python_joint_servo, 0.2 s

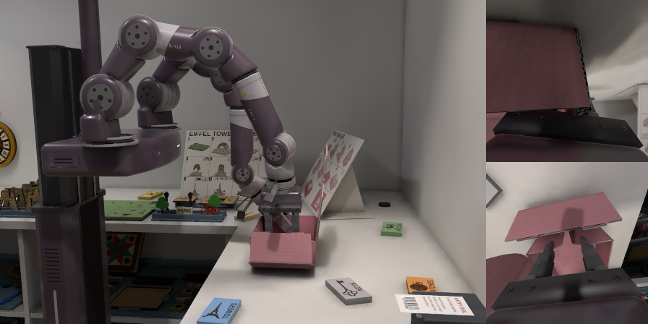R joints -5 34 54 67 24 25 -106, 455 -112 842, 2 18 -98, -100 2 -1, 52. L joints -19 41 64 76 29 -40 -16, 466 123 792, 63 12 -76, 3 98 18, 28. Torso joints 764. Base. Camera 551 -1348 1208, -15 98 -15, 99 15 -2
right.servo_j([-0.094, 0.595, 0.935, 1.173, 0.423, 0.442, -1.844])
right.gripper.move(0.052)
left.servo_j([-0.331, 0.717, 1.110, 1.319, 0.511, -0.701, -0.275])
left.gripper.move(0.028)
torso.move(0.764)
base.move(0.000, 0.000, 0.000)

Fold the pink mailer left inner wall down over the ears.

right.servo_j([-0.095, 0.618, 0.929, 1.162, 0.416, 0.448, -1.837])
right.gripper.move(0.054)
left.servo_j([-0.346, 0.742, 1.126, 1.297, 0.525, -0.763, -0.262])
left.gripper.move(0.024)
torso.move(0.763)
